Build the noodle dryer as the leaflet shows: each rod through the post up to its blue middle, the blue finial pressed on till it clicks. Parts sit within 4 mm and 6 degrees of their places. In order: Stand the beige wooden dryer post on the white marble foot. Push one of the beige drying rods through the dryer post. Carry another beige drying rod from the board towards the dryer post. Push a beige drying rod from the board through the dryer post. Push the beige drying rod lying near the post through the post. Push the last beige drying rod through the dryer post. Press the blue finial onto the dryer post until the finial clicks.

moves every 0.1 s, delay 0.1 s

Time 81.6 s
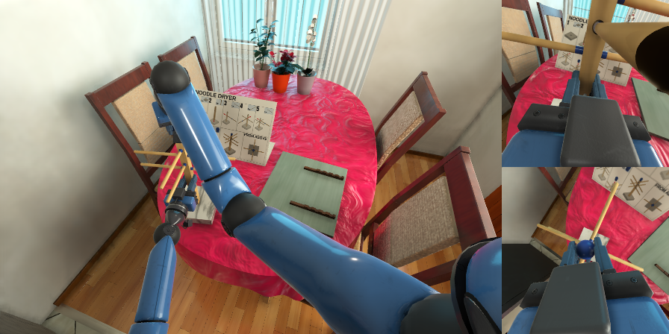C545 R443601390476585547590501545032e495604316 L445654390512498599599500488023e442653252 E486545

R500500499
hold
R499502499498500498500
R499505500496499497500
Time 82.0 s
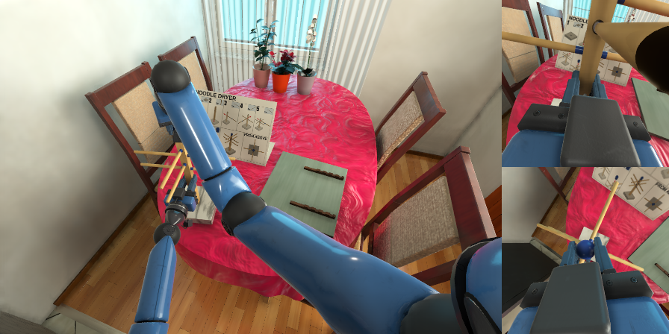C545 R444602390476586546590501544032e495603316 L445654390512498599599500488023e442653252 E486545

R499507500497499498500
R500509499
R500510499
R500510499
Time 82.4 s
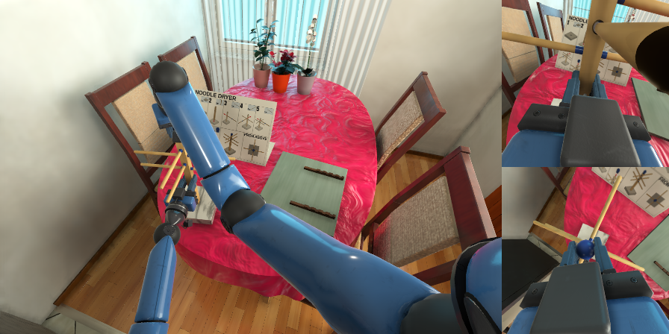C545 R443606390478588543589500545032e496604316 L445654390512498599599500488023e442653252 E486545

R500510499
R500511499
R501511499
hold
